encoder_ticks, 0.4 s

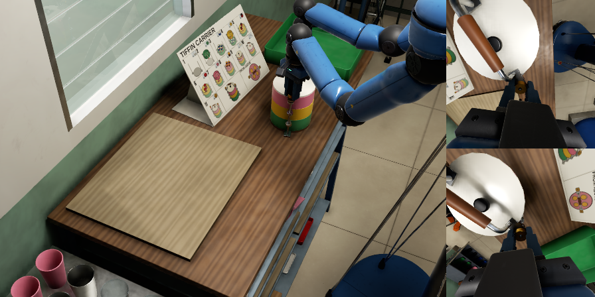R joints -7 42 57 0 -99 -77, 662 -140 1037, 0 0 -100, 100 -10 0, 25. L joints -23 30 77 0 -107 -73, 567 12 1036, 0 0 -100, -99 10 0, 25. Torso joints 832. Base. Camera -257 1217 2122, 50 -53 -68, -72 -69 0
1964,2520,2698,2049,925,1173,25,1789,2391,2924,2045,829,1215,25,832,0,0,2048

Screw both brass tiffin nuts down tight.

1964,2521,2698,2048,925,1074,40,1790,2392,2923,2045,828,1319,40,833,0,0,2048
